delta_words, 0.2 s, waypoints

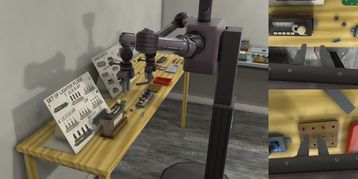R 119 790 1998, 0 100 0, 37 0 93, 17. L -41 652 1505, 0 100 0, 44 0 90, 32. Base. Camera 1661, 0 40 92, 100 -1 0

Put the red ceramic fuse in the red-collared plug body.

R right 6 down 22 away 28 tipaway 0 L away 1
